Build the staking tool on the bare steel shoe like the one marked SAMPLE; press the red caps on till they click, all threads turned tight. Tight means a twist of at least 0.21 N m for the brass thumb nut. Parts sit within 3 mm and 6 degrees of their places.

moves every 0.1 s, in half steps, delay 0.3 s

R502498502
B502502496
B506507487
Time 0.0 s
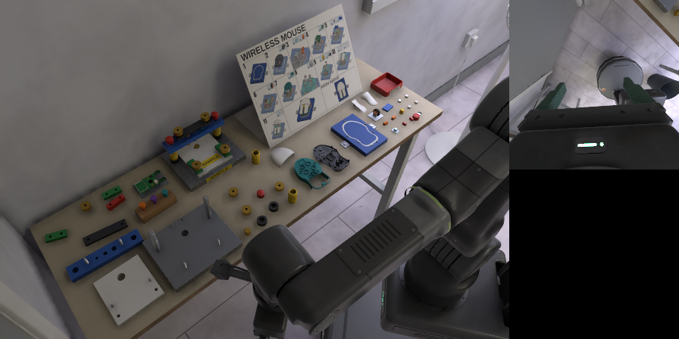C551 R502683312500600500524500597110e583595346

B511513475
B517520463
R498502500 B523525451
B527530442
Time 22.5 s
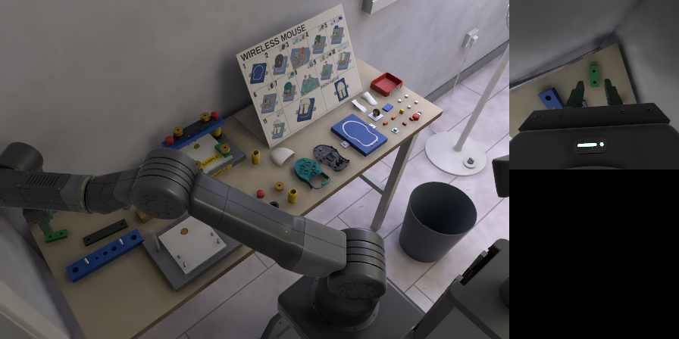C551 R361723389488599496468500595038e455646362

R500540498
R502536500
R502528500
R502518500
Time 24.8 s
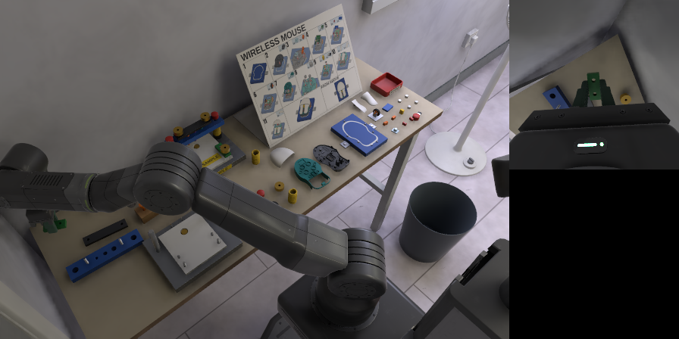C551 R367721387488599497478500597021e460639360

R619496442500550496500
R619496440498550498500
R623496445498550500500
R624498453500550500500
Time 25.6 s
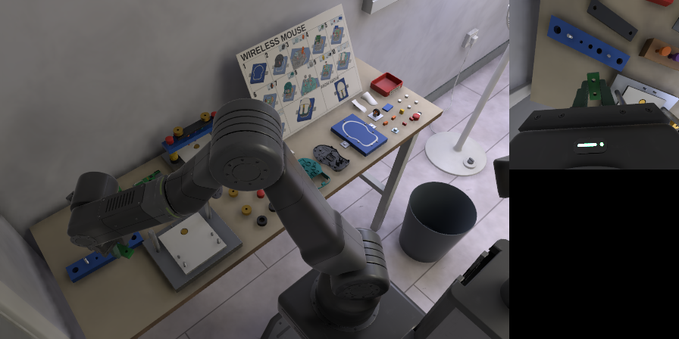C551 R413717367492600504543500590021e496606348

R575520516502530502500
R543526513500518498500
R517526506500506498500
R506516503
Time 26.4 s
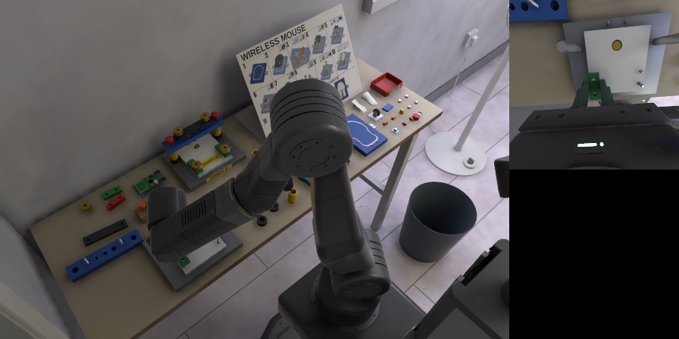C551 R447723366492599510578500562021e514598346

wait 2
R500502500
R500504500
R500506502
R500508502
R502510500
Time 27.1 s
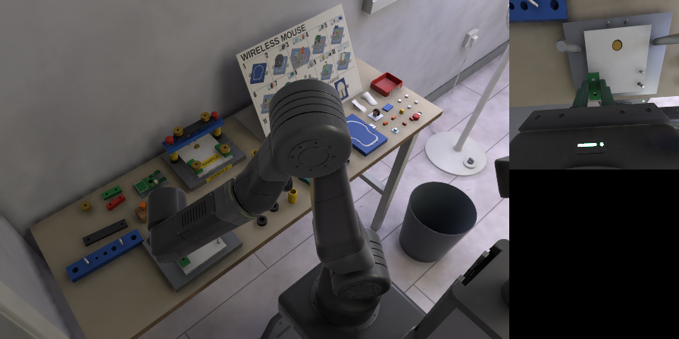C551 R448723366492599510578500562021e514598346

R502510500
R502508500
R502508500
R502508500
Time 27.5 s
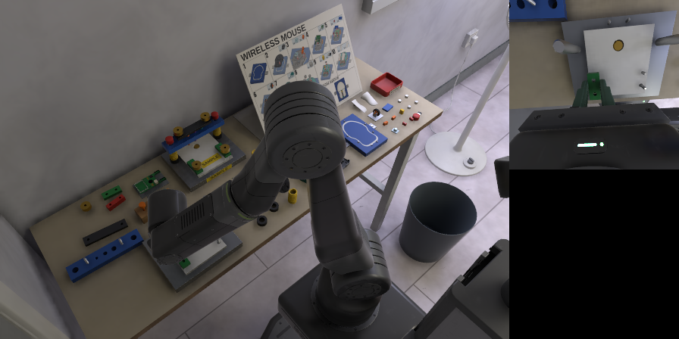C551 R447726366492599510578500562021e512598346

R500510500
R500508500
R502508500
hold
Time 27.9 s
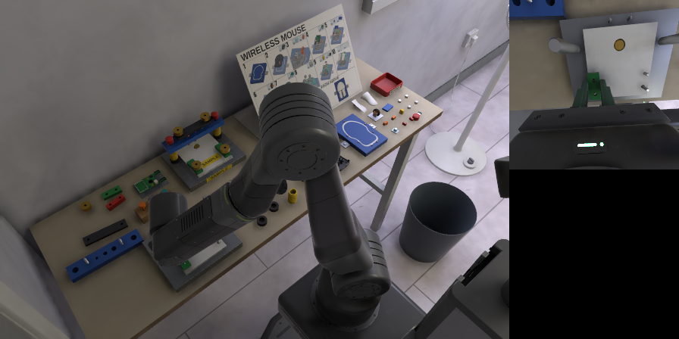C551 R447728366492599510578500562021e510599346

hold
hold
R502500502500500502510
hold
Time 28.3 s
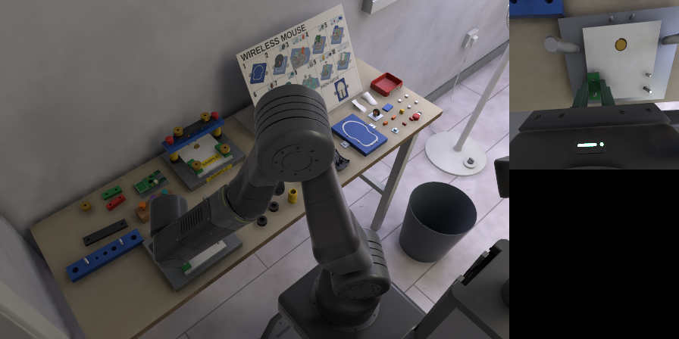C551 R447729366492599510578500562021e509600346

R502500500
hold
R502490500
R500472502
R489444505500502498500
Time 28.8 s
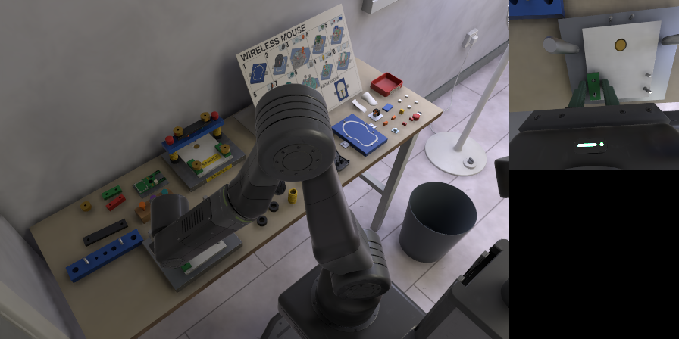C551 R447729366491599510578500562031e509600346

R470420513498502498500
R453414523494502497539
R444424532492502495500
R437446540493502493500
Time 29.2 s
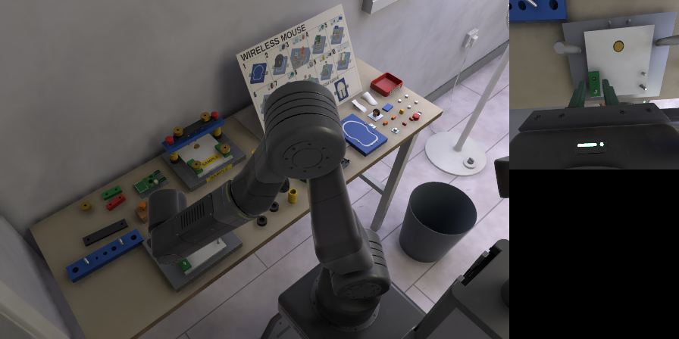C551 R446723367492599510579500562031e513598346

R437476547493502493500
R431500559493502493500
R424514574494502495500
R422522588498504500500
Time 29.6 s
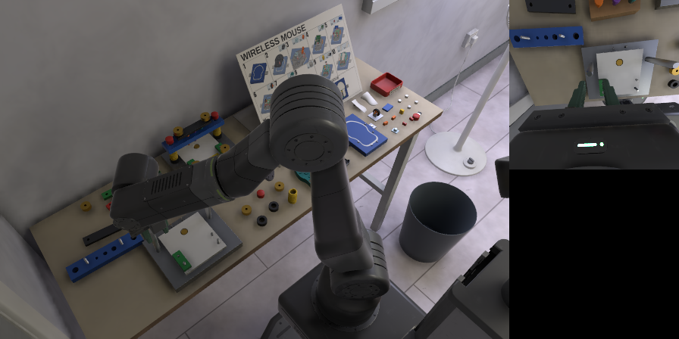C551 R434707373496600506579500561041e512598350

R425524595500504500500
R429526597
R429526597500502502500
R431528595500504502500
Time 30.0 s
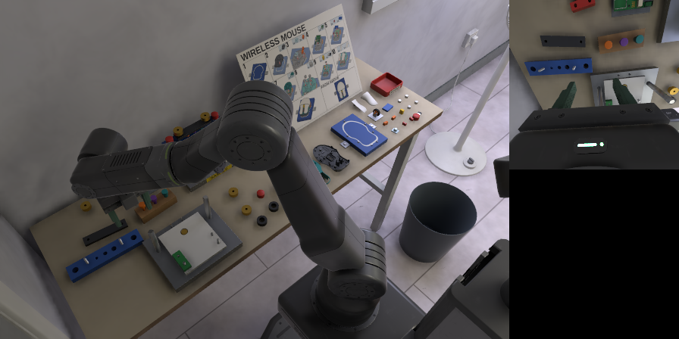C551 R420709386499600501580500560070e494607357

R432532591
R440540576500504500500
R456548554
R474546531
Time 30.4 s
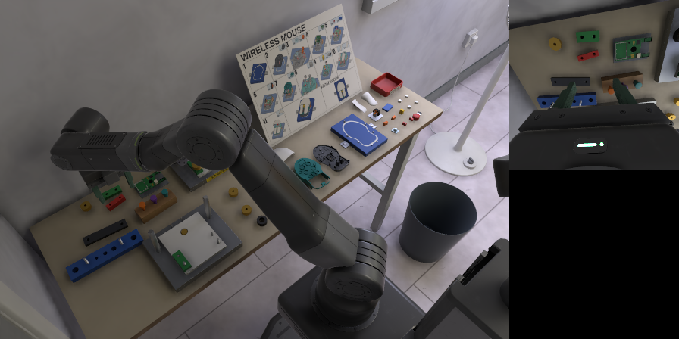C551 R402715410500600500582500557070e478621369

R489536513
R498520502
R502508498
R502500498
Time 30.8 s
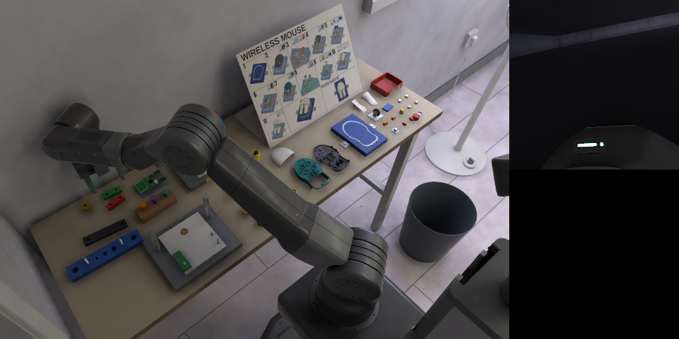C551 R392726423500600500583500556070e466635377

R502498500
hold
hold
R500506500
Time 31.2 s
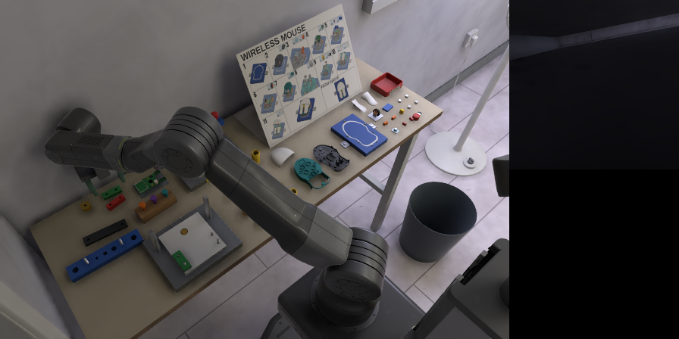C551 R391729423500600500583500556070e465637378

R500516500
R500528500
R500532502
R502526500
R502516500
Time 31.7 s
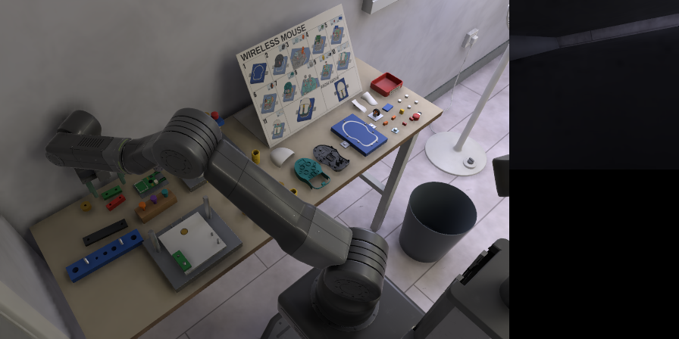C551 R391731423500600500583500556070e465638378

hold
hold
R504496500500500500460
R504498500500500500460
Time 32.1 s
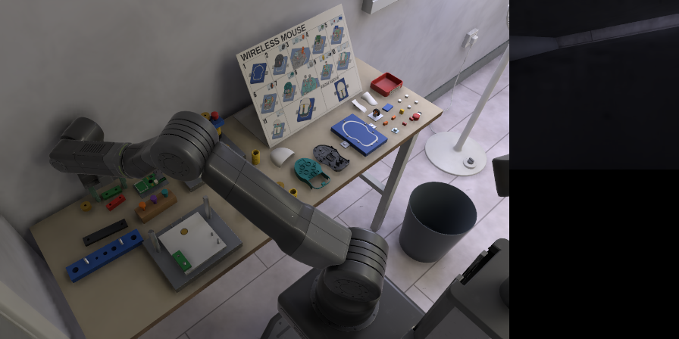C551 R390736423500600500583500556070e463640379

R502498498500500500460
hold
R502498500500500500460
R502498500500500500490
R502498500500500500490
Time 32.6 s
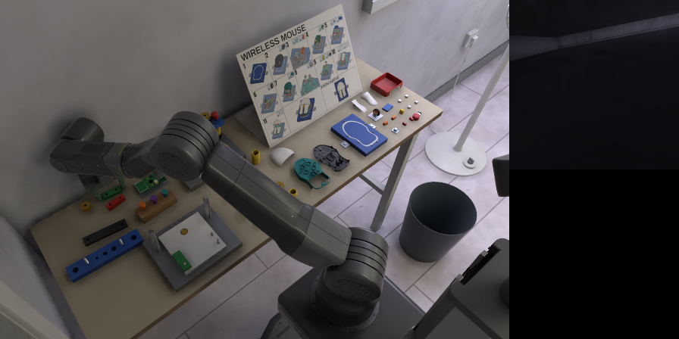C551 R390737423500600500583500556053e463640379

R502498500500500500490
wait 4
R502480498
R504460498500502502500
R513438493500506502500
R525430489500512500500
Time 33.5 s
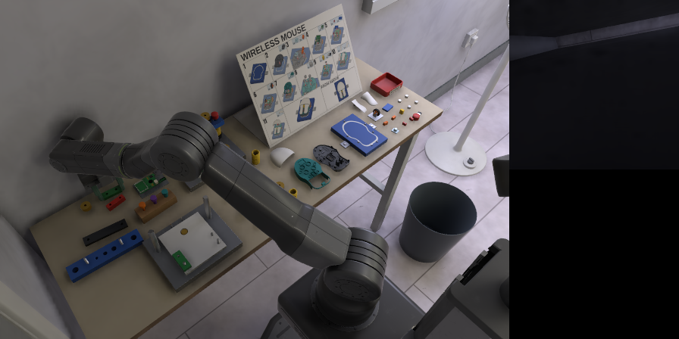C551 R390736423500600500583499556053e463641379

R545436477500524500500
R566452465500534500500
R588470453500546500500
R605484443498556498500
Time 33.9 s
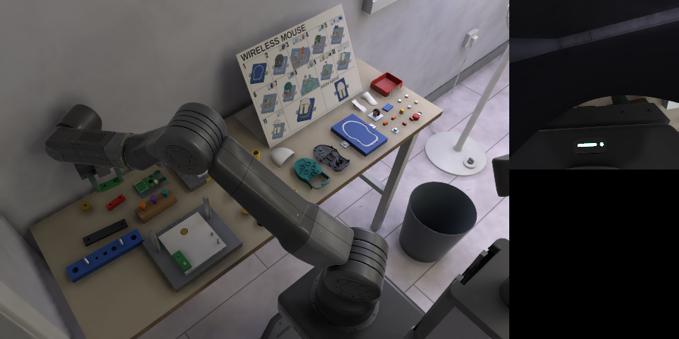C551 R394723421499600500587500550053e468634377

R613494440498562498500
R615496440500562500500
R615496438500562500500
R613496438500562500500
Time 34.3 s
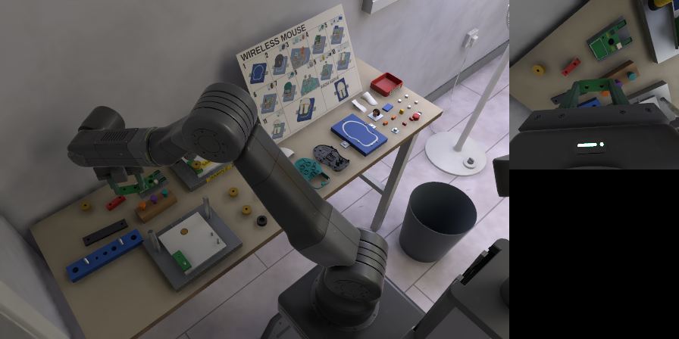C551 R413718411500600500599500515053e482617370

R613498440498562500500
R615498440498562500500
R611498440498562498500
R605500443500558498500
